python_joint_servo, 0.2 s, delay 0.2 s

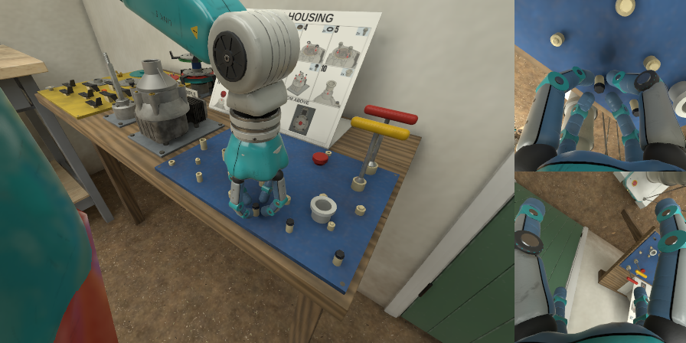R joints 121 70 -77 95 127 -109 -32, 383 -249 1301, 0 0 -100, 0 100 0, 126, tips 0 -73 123, 72 0 123, 0 72 123, -72 0 123. L joints 58 63 -86 130 -118 72 92, 304 248 833, 1 0 -100, 99 15 1, 23, tips 0 18 123, 17 0 123, 0 -18 124, -17 0 123. Torso joints 481. Base. Head 47 37. Camera 135 64 1088, 54 58 -61, 73 -68 0
right.servo_j([2.119, 1.224, -1.352, 1.667, 2.210, -1.908, -0.565])
right.gripper.move(0.126)
right.move_thumb(0.000, -0.073, 0.123)
right.move_index(0.072, 0.000, 0.123)
right.move_middle(0.000, 0.072, 0.123)
right.move_ring(-0.072, 0.000, 0.123)
left.servo_j([1.018, 1.107, -1.501, 2.264, -2.063, 1.260, 1.598])
left.gripper.move(0.023)
left.move_thumb(0.000, 0.018, 0.123)
left.move_index(0.017, 0.000, 0.123)
left.move_middle(0.000, -0.018, 0.124)
left.move_ring(-0.017, 0.000, 0.123)
torso.move(0.481)
base.move(0.000, 0.000, 0.000)
head.move(0.823, 0.653)

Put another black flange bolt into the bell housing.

left.gripper.move(0.006)
left.move_thumb(0.000, 0.010, 0.123)
left.move_index(0.009, 0.000, 0.123)
left.move_middle(0.000, -0.008, 0.123)
left.move_ring(-0.009, 0.000, 0.124)
head.move(0.822, 0.652)
